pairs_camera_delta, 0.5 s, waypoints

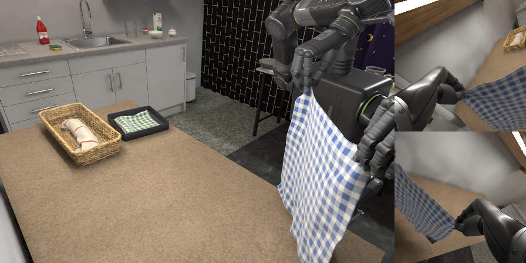R 266 -106 614, -11 90 42, -97 -1 -24, 0, tips 14 40 125, 21 49 125, 4 47 126, -13 47 122, -28 49 110. L 244 38 364, -41 76 50, 91 32 25, 0, tips 13 -39 126, 20 -50 126, 4 -48 126, -13 -47 122, -28 -49 109. Base. Camera 603, 4 -87 -50

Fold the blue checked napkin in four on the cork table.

R: position x=+0 y=+1 z=-1 rotation rx=+0.2 ry=-0.6 rz=-0.3 thumb thumb_x=+3 thumb_y=+18 thumb_z=-6 index index_x=-1 index_y=-11 index_z=-3 middle middle_x=+0 middle_y=-5 middle_z=-3 ring ring_x=+0 ring_y=+0 ring_z=+0 little little_x=+0 little_y=+0 little_z=+0 | L: position x=+0 y=+1 z=+1 rotation rx=+0.3 ry=+0.0 rz=+0.1 thumb thumb_x=+4 thumb_y=-19 thumb_z=-7 index index_x=-1 index_y=+11 index_z=-4 middle middle_x=+0 middle_y=+4 middle_z=-2 ring ring_x=+0 ring_y=+0 ring_z=+0 little little_x=+0 little_y=+0 little_z=+0 | base forward=+0 left=+0 turn_left=-1.8
